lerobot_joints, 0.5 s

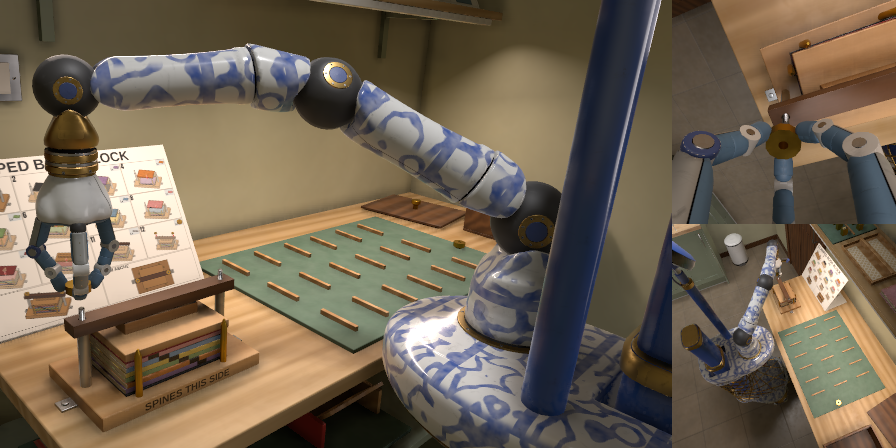R joints -34 59 47 49 -39 83 -154, 440 484 178, 0 1 -100, -74 -67 -1, 25, tips 0 -21 146, 18 10 146, -18 10 146. Torso joints 523. Base. Camera -265 772 508, 64 -71 -31, -72 -69 8
{"j1.pos": -34.0, "j2.pos": 58.9, "j3.pos": 46.6, "j4.pos": 49.2, "j5.pos": -38.8, "j6.pos": 83.4, "j7.pos": -154.3, "grip.pos": 18, "thumb_x.pos": 0.0, "thumb_y.pos": -21.4, "thumb_z.pos": 146.0, "index_x.pos": 18.0, "index_y.pos": 9.8, "index_z.pos": 146.1, "middle_x.pos": -17.9, "middle_y.pos": 9.7, "middle_z.pos": 145.9, "t1.pos": 522.9, "forward.pos": 0.0, "left.pos": 0.0, "turn_left.pos": 0.0}

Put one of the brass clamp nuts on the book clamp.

{"j1.pos": -33.7, "j2.pos": 59.1, "j3.pos": 45.9, "j4.pos": 52.2, "j5.pos": -39.3, "j6.pos": 80.8, "j7.pos": -152.6, "grip.pos": 8, "thumb_x.pos": 0.0, "thumb_y.pos": -9.4, "thumb_z.pos": 140.4, "index_x.pos": 2.7, "index_y.pos": 0.3, "index_z.pos": 138.1, "middle_x.pos": -3.0, "middle_y.pos": 1.1, "middle_z.pos": 138.1, "t1.pos": 522.9, "forward.pos": 0.0, "left.pos": -0.2, "turn_left.pos": 0.0}
